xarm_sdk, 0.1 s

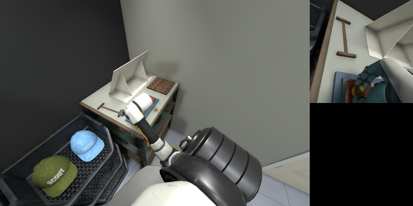R 438 -278 69, 1 0 -100, 98 -18 1, 16, tips 14 32 124, 24 63 125, 7 62 125, -9 40 61, -21 39 55. Base. Head -46 45. Camera 63 -70 603, 48 -50 -72, -72 -70 1
arm.set_servo_cartesian([438.1, -278.4, 68.6, 179.5, -0.2, 79.4])
arm.set_gripper_position(138)
arm.move_thumb(14.3, 32.0, 123.5)
arm.move_index(24.3, 63.1, 125.4)
arm.move_middle(6.6, 62.0, 124.8)
arm.move_ring(-9.5, 39.6, 60.7)
arm.move_little(-21.1, 39.4, 55.1)
base.move(0.0, 0.0, 0.0)
head.move(-45.8, 44.6)

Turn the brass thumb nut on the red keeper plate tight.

arm.set_servo_cartesian([437.8, -279.1, 69.2, 179.9, 0.2, 77.2])
arm.set_gripper_position(8)
arm.move_thumb(17.5, 50.8, 116.8)
arm.move_index(22.3, 52.1, 121.4)
arm.move_middle(5.5, 52.9, 120.6)
arm.move_ring(-9.5, 39.7, 58.5)
arm.move_little(-20.9, 40.4, 53.8)
